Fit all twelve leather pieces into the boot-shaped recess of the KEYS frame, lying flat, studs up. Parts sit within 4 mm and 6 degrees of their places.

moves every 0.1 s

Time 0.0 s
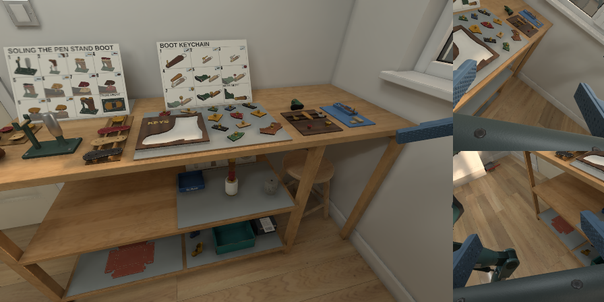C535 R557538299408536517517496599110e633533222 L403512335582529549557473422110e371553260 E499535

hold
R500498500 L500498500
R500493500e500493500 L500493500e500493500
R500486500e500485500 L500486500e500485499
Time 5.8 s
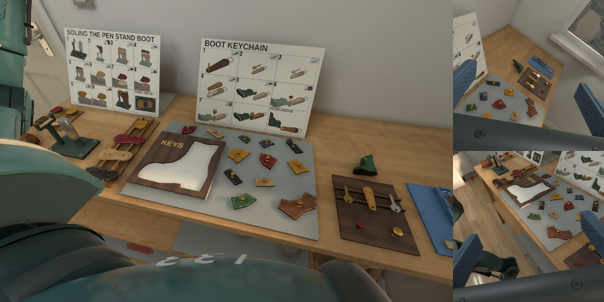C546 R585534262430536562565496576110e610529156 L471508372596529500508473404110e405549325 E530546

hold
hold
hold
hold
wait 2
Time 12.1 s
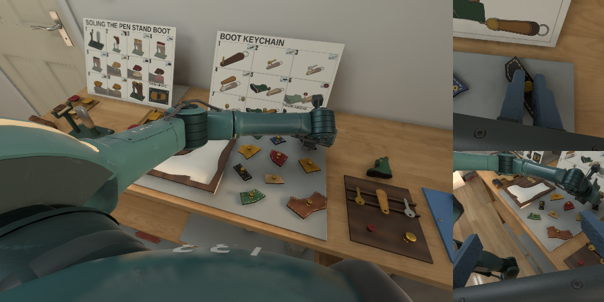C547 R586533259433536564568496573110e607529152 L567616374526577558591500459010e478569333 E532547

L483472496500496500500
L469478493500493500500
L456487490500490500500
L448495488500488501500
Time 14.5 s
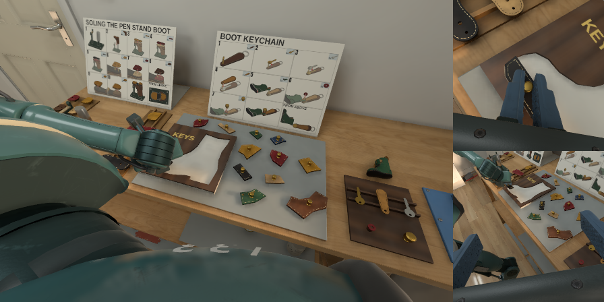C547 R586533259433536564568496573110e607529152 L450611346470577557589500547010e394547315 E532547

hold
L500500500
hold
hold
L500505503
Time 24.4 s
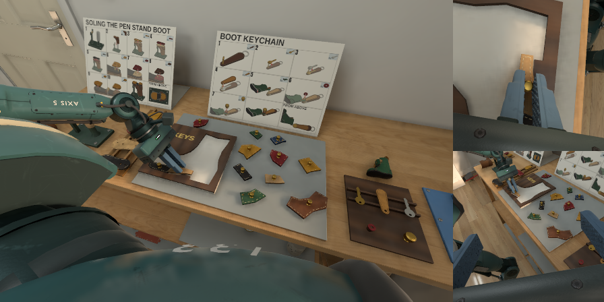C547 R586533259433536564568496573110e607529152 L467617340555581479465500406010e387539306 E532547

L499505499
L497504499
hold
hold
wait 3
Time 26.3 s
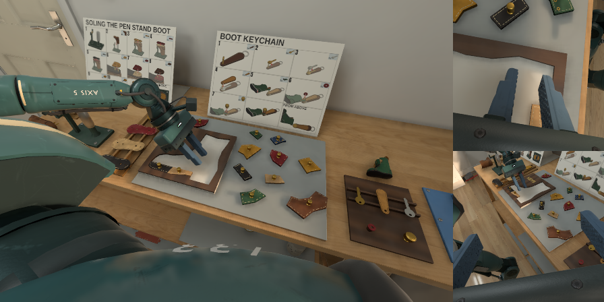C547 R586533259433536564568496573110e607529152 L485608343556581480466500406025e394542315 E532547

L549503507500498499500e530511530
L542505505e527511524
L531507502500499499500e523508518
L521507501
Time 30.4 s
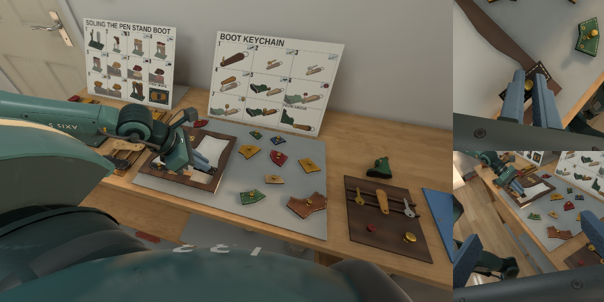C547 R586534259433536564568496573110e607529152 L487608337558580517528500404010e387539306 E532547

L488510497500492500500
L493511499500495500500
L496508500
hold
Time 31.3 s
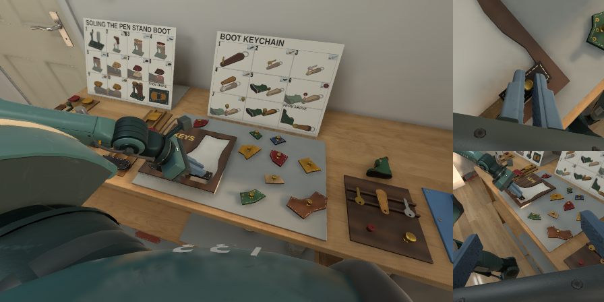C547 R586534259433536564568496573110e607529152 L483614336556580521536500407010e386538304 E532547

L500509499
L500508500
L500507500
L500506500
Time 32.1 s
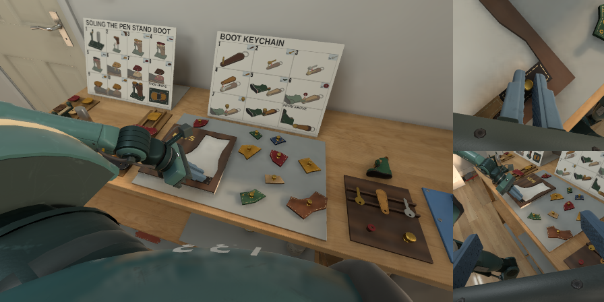C547 R586534259433536564568496573110e607529152 L483618335556580521536499407010e387539306 E532547

hold
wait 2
L500500500500500500515
hold
hold
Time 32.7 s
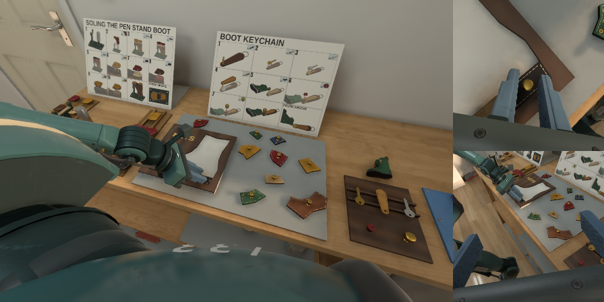C547 R586534259433536564568496573110e607529152 L483618335556580521536499407025e387539306 E532547

hold
L500496500
L500487500
L499479505
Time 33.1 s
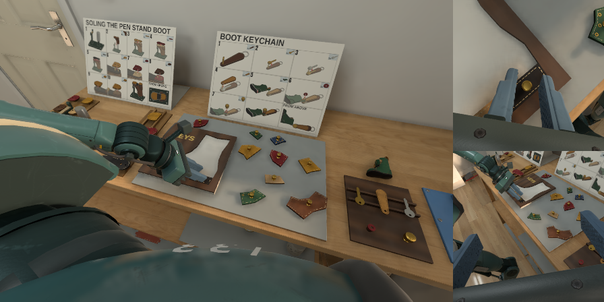C547 R586534259433536564568496573110e607529152 L483614335556580521536499407025e387538305 E532547

L497475513499502500500
L494478524499505500500
L492485536500507500500
L491492544500509499500
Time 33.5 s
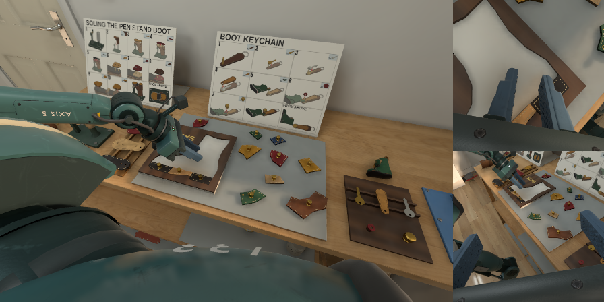C547 R586534259433536564568496573110e607529152 L480606348557580517529499404025e386537303 E532547

L490497547500510499500
L489499547500509500500
L489500546500509501500
L489500546500509500500
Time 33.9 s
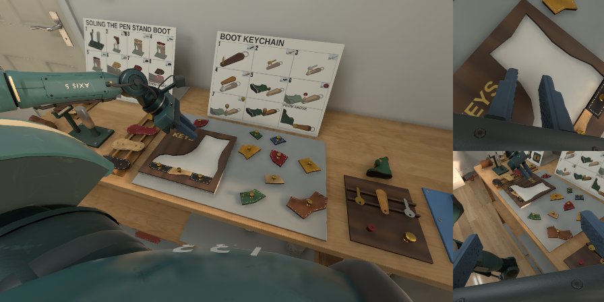C547 R586534259433536565568496573110e607529152 L475606369559580508515499401025e391540311 E532547

L489501547501509500500
L489501547501509500500e524507527
L489501547501509501500
L490502545501508501500
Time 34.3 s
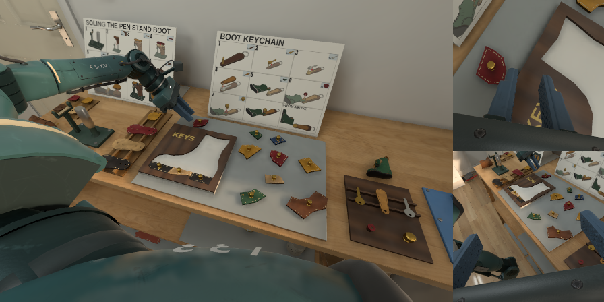C547 R586533259433536565568496573110e607529152 L470606390560580500501499400025e402544323 E532547

L493508538500507501500
L497511527501505501500
L501512515
L501510507
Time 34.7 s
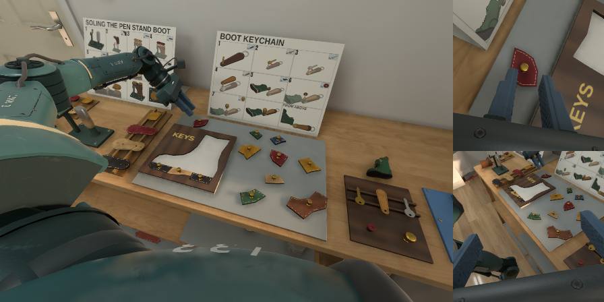C547 R586533259433536565568496573110e607529152 L469610400559580496494499400025e414548332 E532547

L500505502500500500500
L500502500
hold
hold
hold
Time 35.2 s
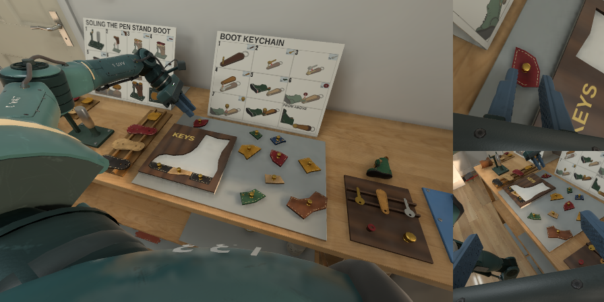C547 R586533259433536564568496573110e607529152 L469611400559580496494499400025e415549332 E532547

L503505501
L507510500
L511516500
L514519500500500501500
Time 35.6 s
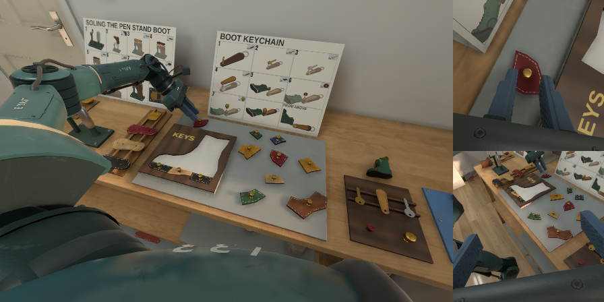C547 R586533259433536564568496573110e607529152 L473617400559580496494499400025e417551333 E532547

L512516500
L507510500
L504506500
hold
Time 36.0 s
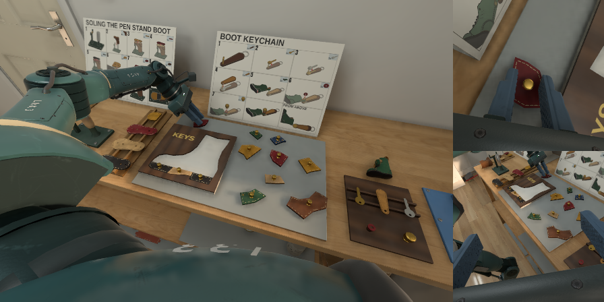C547 R586533259433536564568496573110e607529152 L476621400559581496494499400025e420553334 E532547

L501501500
L500500500500500500475
L500500500
hold
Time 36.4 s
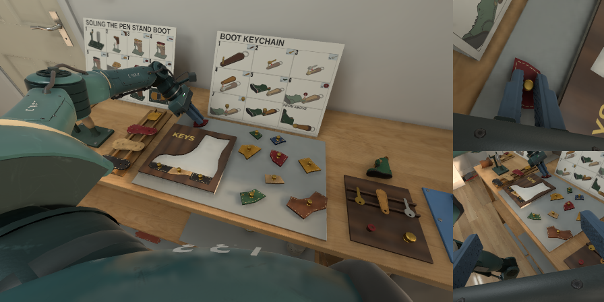C547 R586533259433536564568496573110e607529152 L476621400559581496494499400011e421553334 E532547

hold
hold
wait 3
L500491500
L500482500500498500500
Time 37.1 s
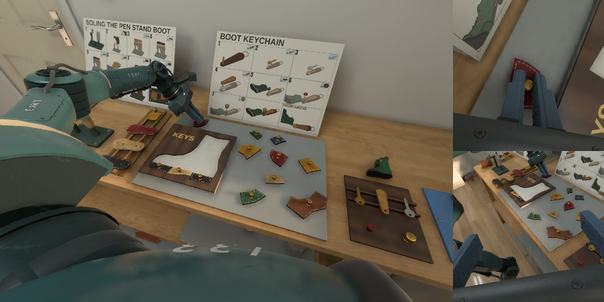C547 R586533259433536564568496573110e607529152 L476619400559581496494499400010e420553334 E532547

L498476497500492500500
L495475493500486500500
L492480489500478500500
L491487486500472500500
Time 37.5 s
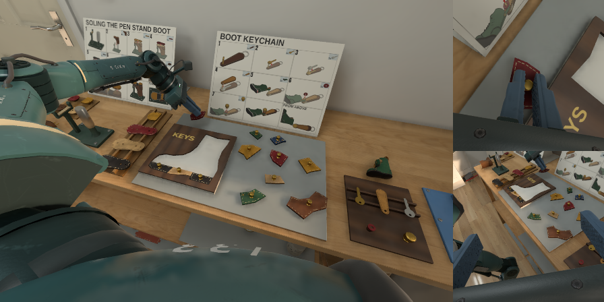C547 R586533259433536564568496573110e607529152 L474609397558581509516500401010e408546328 E532547

L491493484500470500500
L491495484500471500500
L491498485500471500500
L491499485499471500500
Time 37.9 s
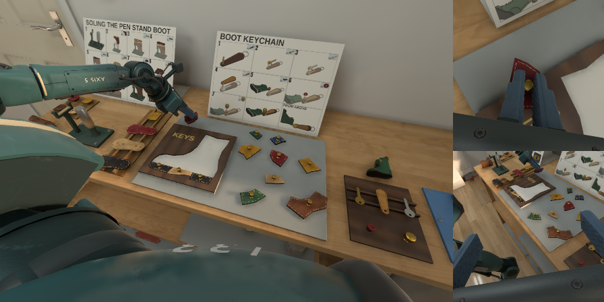C547 R586533259433536564568496573110e607529152 L470607391548581534557501418010e396542317 E532547

L491500485499471500500
L491500486500471500500
L490500486500470500500
L490499485500469500500
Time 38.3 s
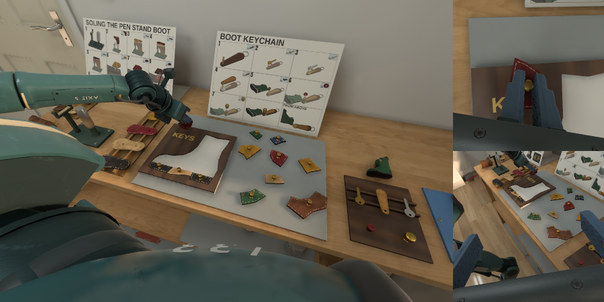C547 R586533259433536564568496573110e607529152 L466607384529581550587500450010e392541313 E532547

L489500485500469500500
L489500485500469500500
L490500484500469500500
L490500483500469500500
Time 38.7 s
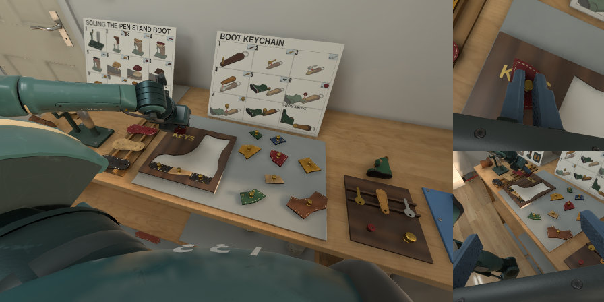C547 R586533259433536564568496573110e607529152 L461607377503581558600500494010e393542314 E532547

L490500483500470500500e513502515
L490500483500470500500
L490500483500469500500
L490502481499469500500
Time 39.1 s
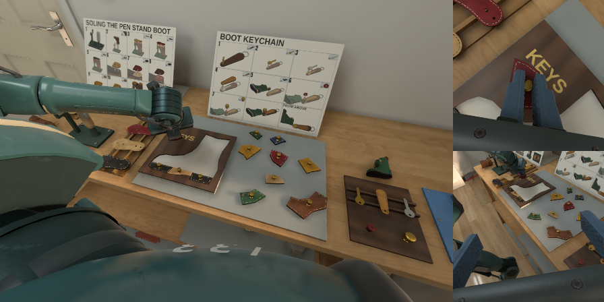C547 R586534259433536564568496573110e607529152 L457607369477581554592499540010e399543320 E532547

L490501482499470500500
L490501482500470500500
L490503481500470501500
L491504482500470500500e513502510
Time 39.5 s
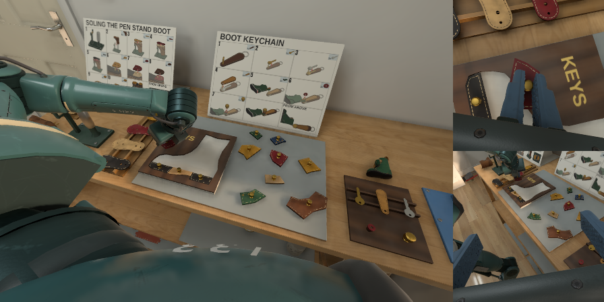C547 R586534259433536564568496573110e607529152 L452607361456581537564500577010e405545326 E532547

L492505484500473500500
L493506486500477500500
L495509489499483500500
L497510493499489500500
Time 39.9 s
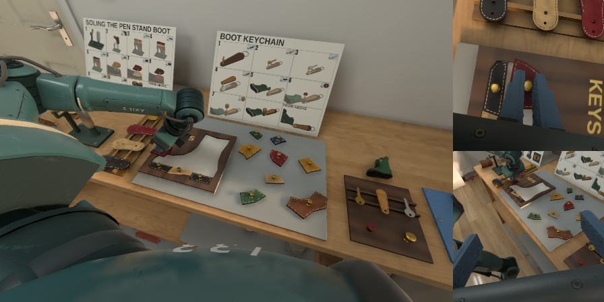C547 R586533259433536564568496573110e607529152 L449610355446582520534500594010e408546328 E532547

L498507497500495500500
hold
L500501500
L500500500500500500500
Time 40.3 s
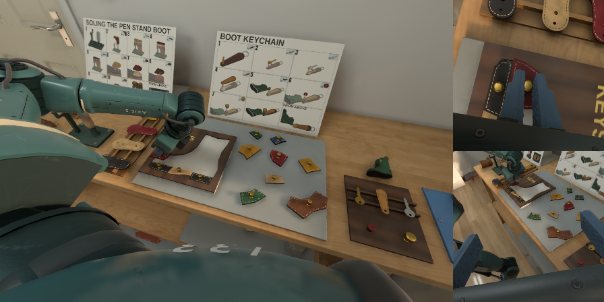C547 R586533259433536564568496573110e607529152 L449612354445582517530500596010e408547328 E532547

L500500500
hold
hold
L500505501
L499510501501501500500
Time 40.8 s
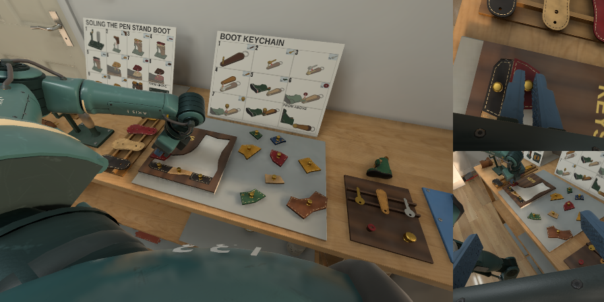C547 R586533259433536564568496573110e607529152 L449614354445581517530500596010e409547328 E532547

L499511500
L500508500
L500506501
L500505500
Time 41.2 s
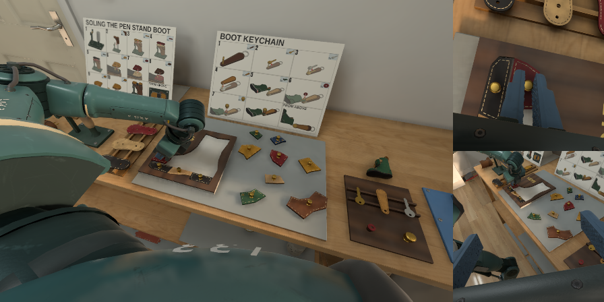C547 R586533259433536564568496573110e607529152 L449617354445581518530499595010e409549328 E532547

L499504499500499500500
L498503500
L499502500
hold
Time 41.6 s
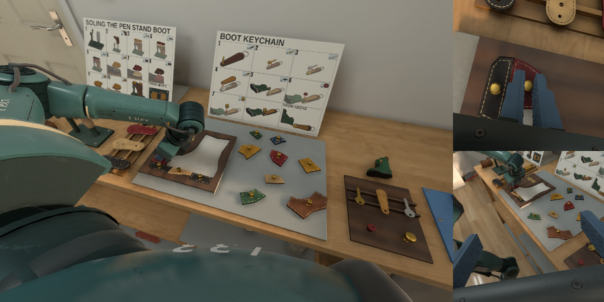C547 R586533259433536564568496573110e607529152 L448618354445581518529499596010e409549328 E532547

L500500500
hold
hold
L500500500500500500515
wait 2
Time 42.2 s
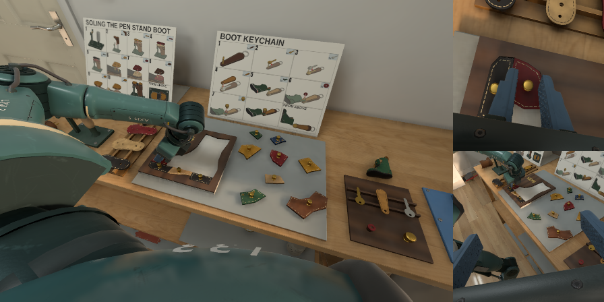C547 R586533259433536564568496573110e607529152 L448618354445581518529499596025e409549328 E532547

hold
L500495500
L500487500
L505479500500502500500
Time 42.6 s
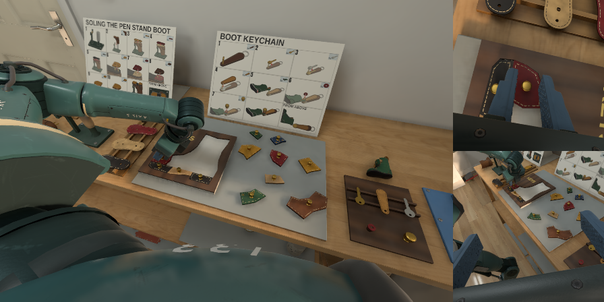C547 R586533259433536564568496573110e607529152 L448614354445581518530499595025e409548328 E532547

L514475501500506500500
L526477502500511500500
L536486502499515500500
L541493503500518500500
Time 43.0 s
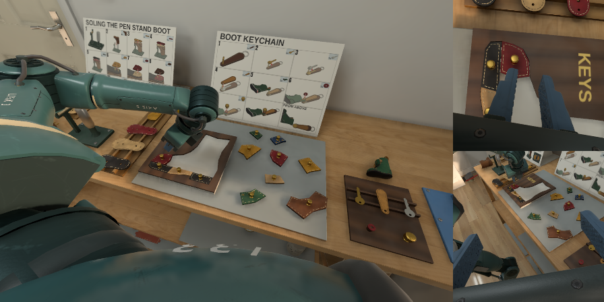C547 R586533259433536564568496573110e607529152 L461606355449582528547500588025e414547332 E532547

L543498503500519500500e530502515
L544500503500519500500e530501514
L544501503500519500500e529502512
L543501502500518500500e529500511
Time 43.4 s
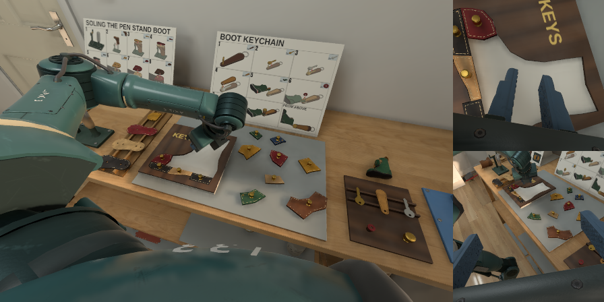C547 R586534259433536564568496573110e607529152 L480606356459581541571500571025e427549338 E532547

L543500502500518499500e528499509
L543500503500519499500
L543500503500519499500
L544501503499519500500
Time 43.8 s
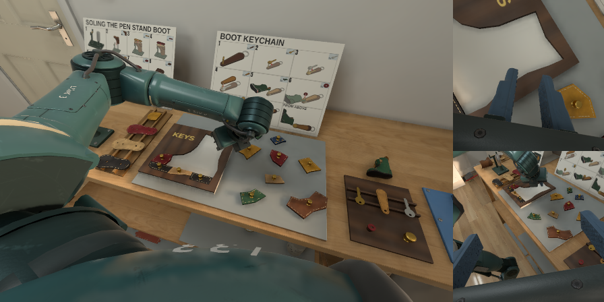C547 R586533259433536564568496573110e607529152 L499606357473582551588499548025e439548342 E532547

L544501503499519500500
L540503503500517499500
L534507504500515499500
L525510505500512500500
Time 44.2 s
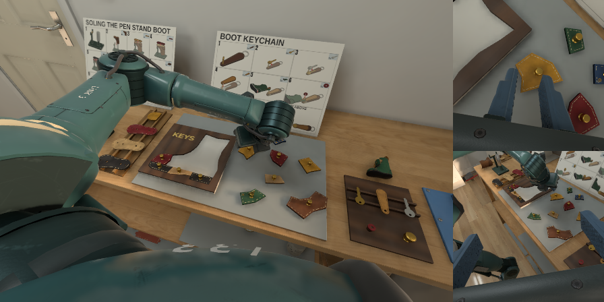C547 R586533259433536564568496573110e607529152 L516608359486582555597500525025e450549343 E532547

L515511505500507500500
L507509504500504499500
hold
hold
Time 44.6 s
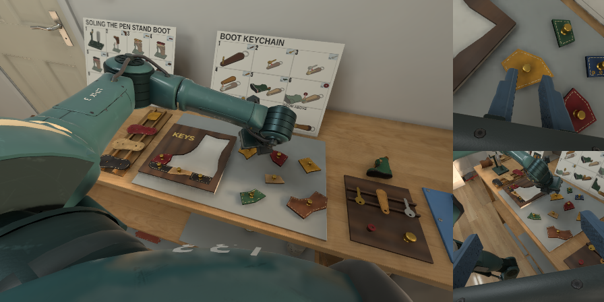C547 R586533259433536564568496573110e607529152 L519611361490582556598499520025e452550343 E532547

hold
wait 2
L498510506
L497519512
L496520513
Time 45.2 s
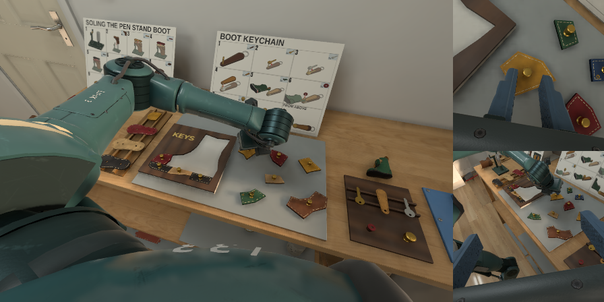C547 R586533259433536564568496573110e607529152 L518615363490582556598499520025e451552342 E532547

L497516511
L498511507
L499506504
hold
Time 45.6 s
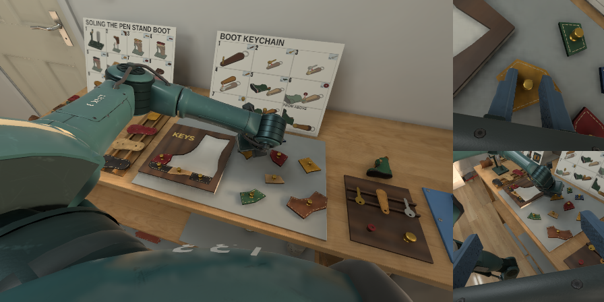C547 R586533259433536564568496573110e607529152 L517621367490582556598499520025e451554342 E532547

hold
L500500500500500500475
hold
hold
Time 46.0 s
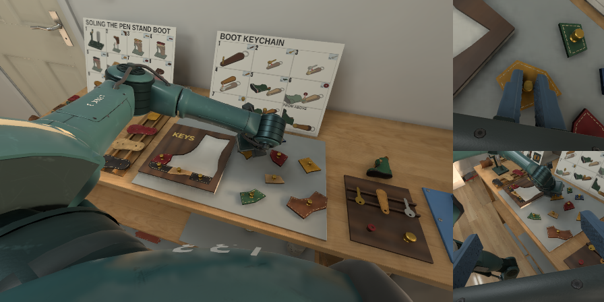C547 R586533259433536564568496573110e607529152 L517621367490582556598499520011e451554342 E532547

hold
hold
hold
L500491499
L499482499e497488502
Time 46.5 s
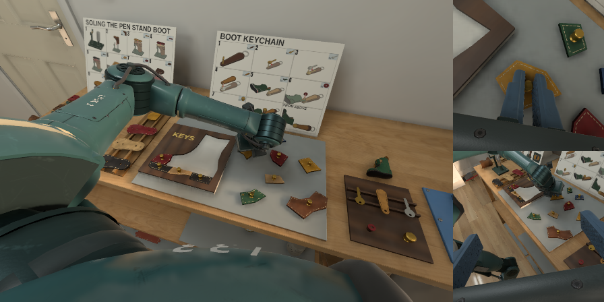C547 R586533259433536564568496573110e607529152 L517619366490582556598499520010e450554342 E532547

L494474499500503500500
L487472497500507500500
L478478494500513500500
L471487492500517500500
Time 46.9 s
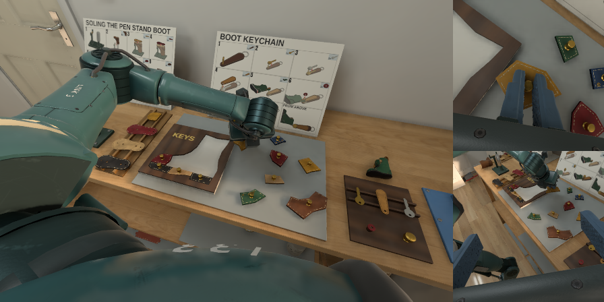C547 R586534259433536564568496573110e607529152 L512609365496582557600499508010e440547342 E532547

L468494492500518500500
L468498492500518501500
L468500491500518501500
L468500491500518500500
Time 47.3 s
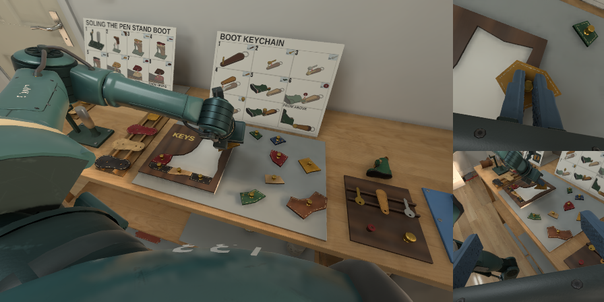C547 R586534259433536564568496573110e607529152 L497607361512582556598499480010e418544334 E532547

L468501491499518500500
L468501490499518500500
L468500490500518500500
L468500490500519500500
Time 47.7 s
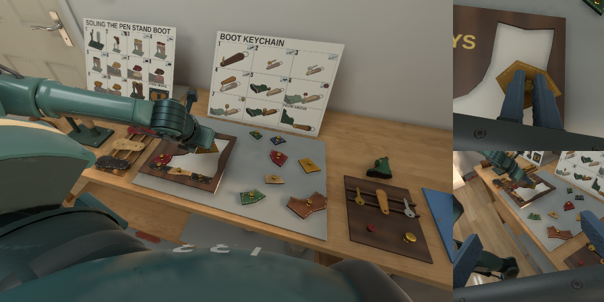C547 R586534259433536564568496573110e607529152 L483607357527582551589499454010e397542318 E532547

L467502490500519500500
L468504491500518500500
L472506492500516500500
L476508493500513500500e485496471
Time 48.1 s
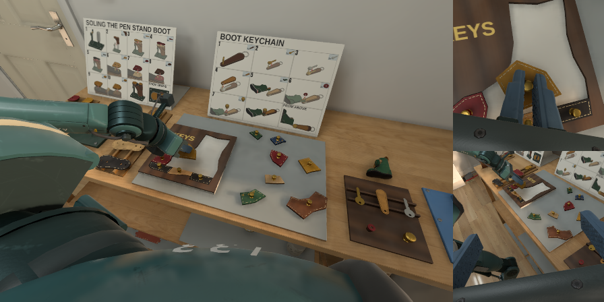C547 R586534259433536564568496573110e607529152 L470608352540582542573499432010e384538299 E532547

L484510496500509500500e492499483
L492511498500505500500
L497508499
L499503499500501500500
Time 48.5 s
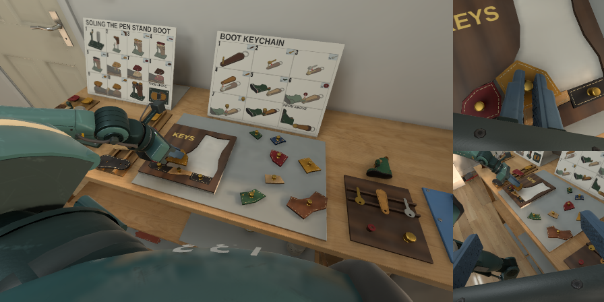C547 R586533259433536564568496573110e607529152 L465612351544581538567499426010e382538294 E532547

hold
hold
hold
L500505501
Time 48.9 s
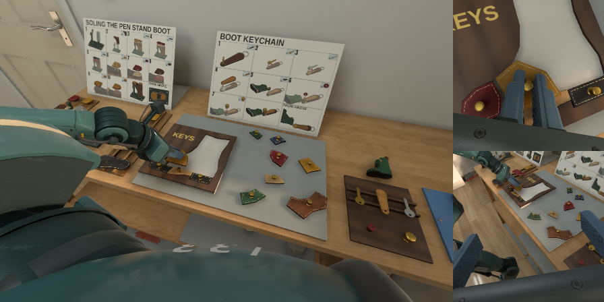C547 R586533259433536564568496573110e607529152 L465612351544581538567499425010e382538294 E532547

L501509502
L501510501
L501508500
L500506500
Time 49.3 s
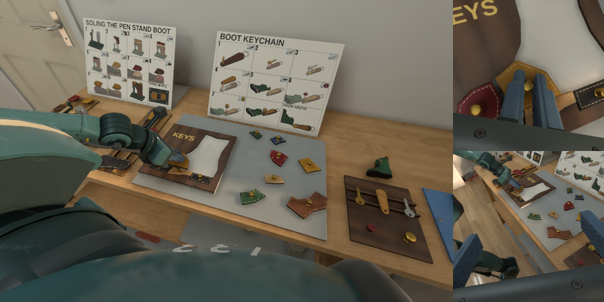C547 R586533259433536564568496573110e607529152 L466617351544581538567499426010e383538297 E532547

L499505500
L497504501
L494503501500501500500
hold
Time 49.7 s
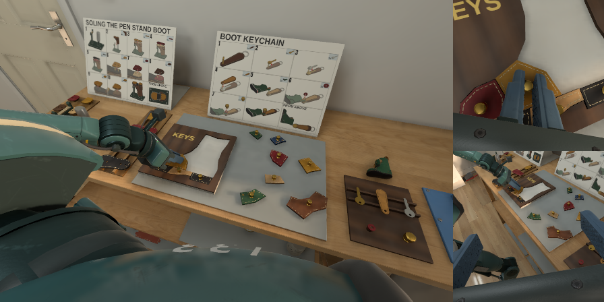C547 R586533259433536564568496573110e607529152 L464618352544581538566499425010e383538297 E532547

hold
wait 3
L500501500500500500515
hold
hold
